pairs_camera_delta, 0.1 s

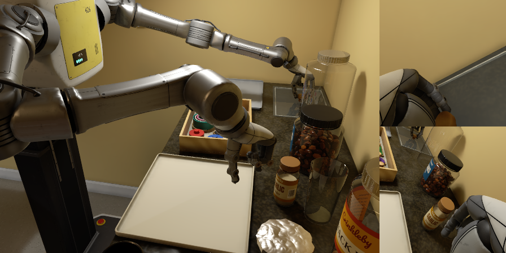R 125 97 675, 1 88 48, 85 -26 46, 33, tips 13 16 134, 16 85 135, 7 47 80, -11 43 71. L 490 -136 1359, 1 88 48, -100 1 0, 24, tips 16 -32 133, 25 -71 135, 7 -71 134, -11 -44 69. Base. Camera 573, -1 -88 -48

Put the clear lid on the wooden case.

R: position x=+0 y=+0 z=+0 grip=-1 thumb thumb_x=+0 thumb_y=+0 thumb_z=+0 index index_x=+0 index_y=-1 index_z=+0 middle middle_x=+0 middle_y=+0 middle_z=+0 ring ring_x=+0 ring_y=+0 ring_z=+0 | L: position x=+0 y=+0 z=+0 grip=-15 thumb thumb_x=+1 thumb_y=-20 thumb_z=-7 index index_x=-1 index_y=+11 index_z=-3 middle middle_x=-1 middle_y=+11 middle_z=-4 ring ring_x=+0 ring_y=+0 ring_z=-3 | base forward=+0 left=+0 turn_left=+0.0
